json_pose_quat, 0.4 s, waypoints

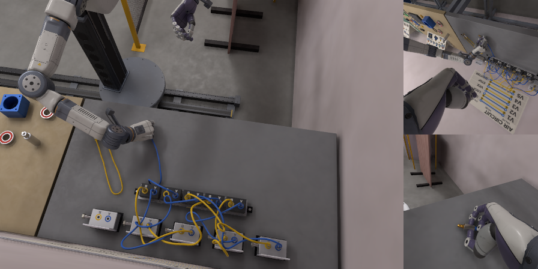R 402 -509 -5, -14 22 -97, 76 65 4, 0, tips 17 35 105, 22 57 107, 7 43 67, -10 40 60, -21 39 54. L 539 -249 332, 54 -84 4, 72 48 50, 0, tips 12 -51 120, 19 -47 124, 3 -52 125, -13 -51 122, -28 -53 109. Base. Camera 790 -933 1184, -12 37 -92, 96 28 -1
{"right": {"position": [0.402, -0.509, -0.005], "rotation": [0.109, -0.415, -0.901, -0.071], "gripper": 0.000, "thumb": [0.017, 0.035, 0.105], "index": [0.022, 0.057, 0.107], "middle": [0.007, 0.043, 0.067], "ring": [-0.010, 0.040, 0.060], "little": [-0.021, 0.039, 0.054]}, "left": {"position": [0.539, -0.249, 0.332], "rotation": [0.699, 0.482, 0.500, -0.170], "gripper": 0.000, "thumb": [0.012, -0.051, 0.120], "index": [0.019, -0.047, 0.124], "middle": [0.003, -0.052, 0.125], "ring": [-0.013, -0.051, 0.122], "little": [-0.028, -0.053, 0.109]}, "base": [0.000, 0.000, 0.000]}

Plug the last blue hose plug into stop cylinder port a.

{"right": {"position": [0.402, -0.510, 0.012], "rotation": [0.110, -0.414, -0.901, -0.072], "thumb": [0.020, 0.040, 0.103], "index": [0.020, 0.052, 0.104], "middle": [0.007, 0.044, 0.063], "ring": [-0.010, 0.041, 0.057], "little": [-0.021, 0.040, 0.052]}, "left": {"position": [0.539, -0.250, 0.332], "gripper": 0.001, "thumb": [0.018, -0.067, 0.112], "index": [0.020, -0.036, 0.118], "middle": [0.005, -0.043, 0.121], "ring": [-0.013, -0.052, 0.122], "little": [-0.027, -0.053, 0.109]}}
